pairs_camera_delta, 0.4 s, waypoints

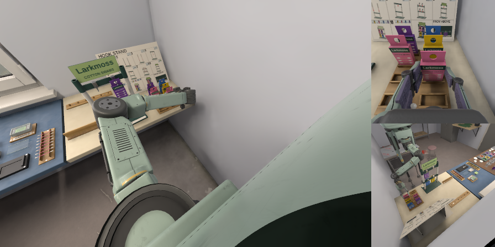R -98 -197 840, -48 -24 84, 84 -42 35, 51. Base. Camera 591, 0 -63 -77

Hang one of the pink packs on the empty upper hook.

position x=+0 y=-10 z=-14 rotation rx=+0.0 ry=+0.1 rz=-0.7 grip=-2 | base forward=+0 left=+0 turn_left=+0.0
